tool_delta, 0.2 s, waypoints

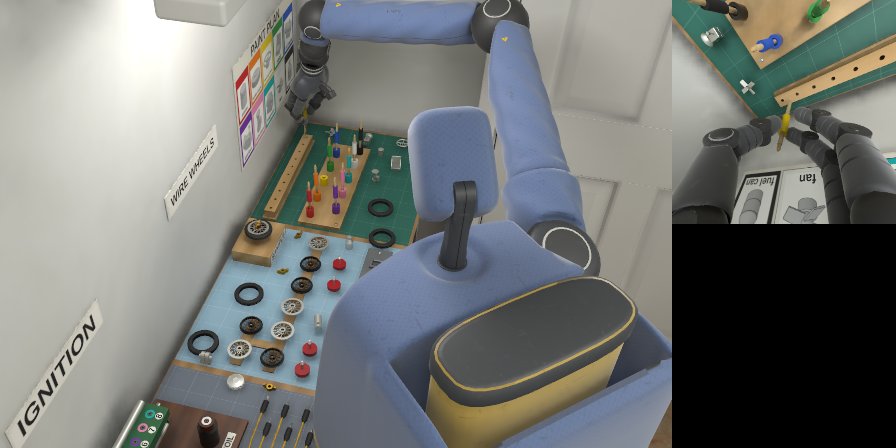R -71 1126 1739, -10 94 33, -74 15 -65, 9, tips 0 -14 176, 15 22 178, -15 12 178. Base. Camera 1249, 1 66 75, 100 -1 0

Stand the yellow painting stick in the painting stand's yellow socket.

R527539481505503515491t500502499i500500500m500495499 B500500500
